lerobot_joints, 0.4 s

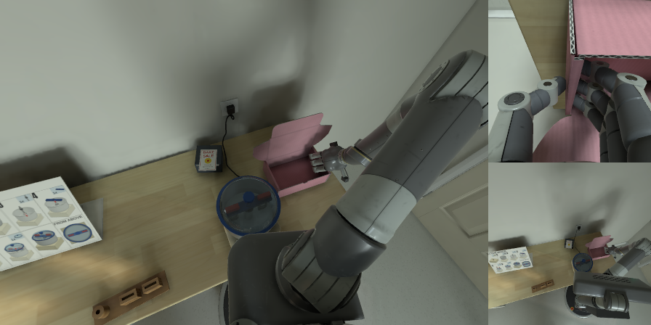R joints 48 47 9 118 -85 -23 -49, 540 -232 61, 48 18 -86, -28 96 5, 7, tips 0 -16 176, 30 14 178, 0 14 178, -30 14 178. Torso joints 885. Base. Head -4 57. Camera 10 152 901, 54 -4 -84, -7 -100 0
{"j1.pos": 47.6, "j2.pos": 47.1, "j3.pos": 9.5, "j4.pos": 118.4, "j5.pos": -84.5, "j6.pos": -23.5, "j7.pos": -48.6, "grip.pos": 5, "thumb_x.pos": 0.0, "thumb_y.pos": -16.2, "thumb_z.pos": 175.9, "index_x.pos": 30.3, "index_y.pos": 14.0, "index_z.pos": 177.7, "middle_x.pos": 0.0, "middle_y.pos": 14.1, "middle_z.pos": 177.9, "ring_x.pos": -30.3, "ring_y.pos": 14.0, "ring_z.pos": 177.8, "t1.pos": 885.1, "forward.pos": 0.0, "left.pos": 0.0, "turn_left.pos": 0.0, "pan.pos": -4.0, "tilt.pos": 57.0}

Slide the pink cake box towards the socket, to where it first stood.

{"j1.pos": 47.1, "j2.pos": 47.3, "j3.pos": 9.9, "j4.pos": 118.0, "j5.pos": -83.8, "j6.pos": -23.0, "j7.pos": -48.7, "grip.pos": 0, "thumb_x.pos": 0.0, "thumb_y.pos": -14.1, "thumb_z.pos": 175.2, "index_x.pos": 30.3, "index_y.pos": 14.1, "index_z.pos": 178.2, "middle_x.pos": 0.0, "middle_y.pos": 13.3, "middle_z.pos": 178.3, "ring_x.pos": -30.3, "ring_y.pos": 11.6, "ring_z.pos": 177.2, "t1.pos": 885.1, "forward.pos": 0.0, "left.pos": 0.0, "turn_left.pos": 0.0, "pan.pos": -4.0, "tilt.pos": 57.0}
